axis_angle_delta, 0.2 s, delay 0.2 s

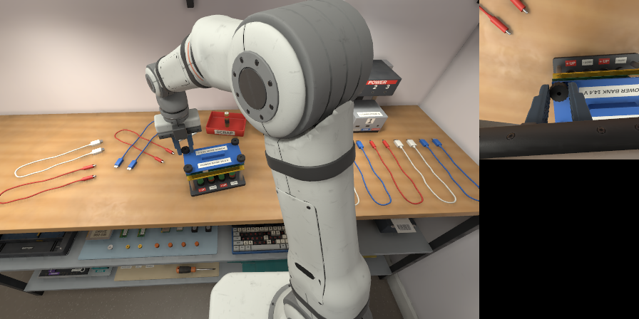R 463 304 119, 1 0 -100, 27 -96 0, 24. Base. Camera 2 149 582, 67 -1 -74, -1 -100 0

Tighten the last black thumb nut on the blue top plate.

position: 0.1 0.0 0.0; rotation: 0.01 0.00 -1.00 56.6; gripper: 1.9
